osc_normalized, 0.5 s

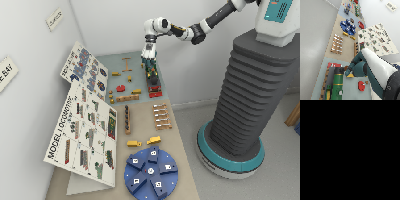R 531 -360 1026, 0 0 -100, 77 64 0, 0, tips 10 63 109, 24 17 102, 6 48 65, -10 42 58, -22 41 53. Base. Camera 1021 333 1553, -40 -62 -67, -80 60 -8

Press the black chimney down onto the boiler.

[-0.002, -0.008, 0.092, 0.072, -0.057, 0.001, 0.94, -0.053, -0.330, 0.195, -0.047, 0.270, 0.187, -0.001, -0.011, 0.060, 0.000, -0.014, 0.053, 0.004, -0.016, 0.041, 0.000, 0.000, 0.000]
